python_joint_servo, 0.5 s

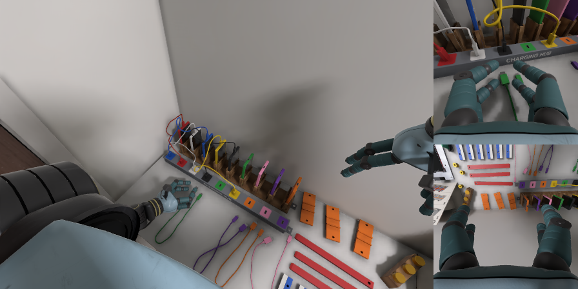R joints 94 36 -80 102 -84 101 157, 453 -110 427, 0 0 -100, 0 100 0, 112, tips 19 -66 131, 19 66 131, -19 66 131, -19 -66 131. L joints -35 15 11 82 139 -31 -40, 355 339 44, 90 -22 -36, -24 -97 0, 22, tips 19 19 131, 19 -19 131, -19 -19 131, -19 19 131. Torso joints 878. Base. Camera 115 44 772, 52 36 -78, 57 -82 0
right.servo_j([1.641, 0.621, -1.404, 1.774, -1.472, 1.763, 2.738])
right.gripper.move(0.112)
right.move_thumb(0.019, -0.066, 0.131)
right.move_index(0.019, 0.066, 0.131)
right.move_middle(-0.019, 0.066, 0.131)
right.move_ring(-0.019, -0.066, 0.131)
left.servo_j([-0.603, 0.268, 0.194, 1.430, 2.429, -0.542, -0.702])
left.gripper.move(0.022)
left.move_thumb(0.019, 0.019, 0.131)
left.move_index(0.019, -0.019, 0.131)
left.move_middle(-0.019, -0.019, 0.131)
left.move_ring(-0.019, 0.019, 0.131)
torso.move(0.878)
base.move(0.000, 0.000, 0.000)

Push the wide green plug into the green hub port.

left.servo_j([-0.566, 0.243, 0.193, 1.382, 2.423, -0.551, -0.727])
left.gripper.move(0.020)
left.move_thumb(0.019, 0.017, 0.131)
left.move_index(0.019, -0.018, 0.132)
left.move_ring(-0.019, 0.018, 0.131)
